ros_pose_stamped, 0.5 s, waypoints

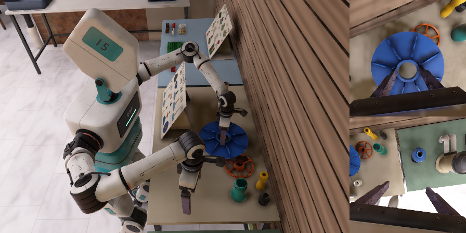R 480 -250 359, 0 0 -100, 0 -100 0, 128. L 518 246 110, 0 -1 -100, 7 -100 1, 80. Base. Camera 605 -716 1212, -24 67 -71, 95 29 -5
right_pose: {position: {x: 0.4805, y: -0.2499, z: 0.3594}, orientation: {x: -1.000, y: 0.000, z: 0.000, w: 0.000}}
right_gripper: {position: 0.1280}
left_pose: {position: {x: 0.5184, y: 0.2462, z: 0.1103}, orientation: {x: 0.999, y: 0.036, z: 0.001, w: 0.003}}
left_gripper: {position: 0.0796}
base: {forward: 0.0000, left: 0.0000, turn_left: 0.000}

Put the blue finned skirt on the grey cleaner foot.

right_pose: {position: {x: 0.4802, y: -0.2501, z: 0.3595}, orientation: {x: -1.000, y: 0.000, z: 0.000, w: 0.000}}
left_pose: {position: {x: 0.5076, y: 0.3557, z: 0.0849}, orientation: {x: 0.999, y: 0.037, z: 0.001, w: 0.000}}
left_gripper: {position: 0.0696}
